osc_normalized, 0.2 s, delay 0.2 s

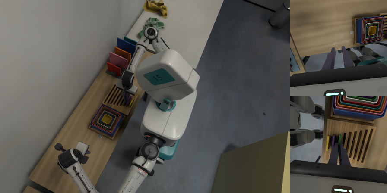R 326 -90 945, 0 7 -100, 100 -3 0, 7. L 345 366 1088, 0 -21 -98, 0 -98 21, 24. Base. Camera 94 427 2172, 9 -43 -90, -91 -39 10

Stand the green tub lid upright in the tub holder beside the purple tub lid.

[-0.004, 0.000, 0.003, 0.000, 0.000, 0.000, 0.66, 0.000, 0.000, 0.000, 0.000, 0.000, 0.000, 0.62, 0.000, 0.000, 0.000]
